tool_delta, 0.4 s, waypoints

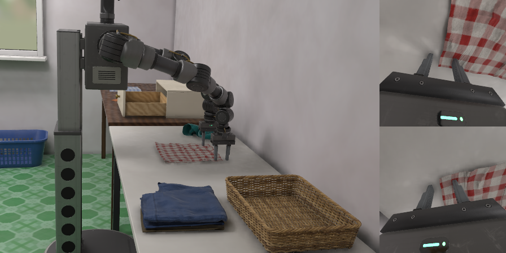R 193 652 2010, 0 100 0, -98 0 -22, 47. L 140 652 2245, 0 100 0, -98 0 -22, 47. Base. Camera 666, 1 24 97, 100 -6 0

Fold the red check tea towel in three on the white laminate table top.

R500503502500500500497 L501503502500500500493 B500500500
